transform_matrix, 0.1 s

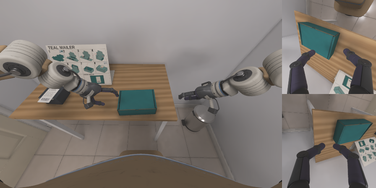R 375 -222 1041, 36 40 -84, -12 92 38, 21, tips 0 -19 146, 0 19 147. L 374 165 1029, 23 -42 -88, -26 84 -47, 79, tips 0 49 146, 0 -47 147. Base. Head 0 52. Camera 93 -1 1433, 62 0 -79, 0 -100 0
right matrix: -0.925 -0.122 0.359 0.375 0.033 0.918 0.396 -0.222 -0.378 0.378 -0.845 1.041; gripper: 0.021; thumb: 0.000 -0.019 0.146; index: 0.000 0.019 0.147
left matrix: -0.938 -0.260 0.228 0.374 -0.336 0.842 -0.421 0.165 -0.083 -0.472 -0.878 1.029; gripper: 0.079; thumb: 0.000 0.049 0.146; index: 0.000 -0.047 0.147
base: 0.000 0.000 0.000
head: 0.000 0.902

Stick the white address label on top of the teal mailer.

left matrix: -0.948 0.004 0.317 0.375 -0.130 0.908 -0.399 0.195 -0.289 -0.420 -0.860 1.038; thumb: 0.000 0.048 0.146
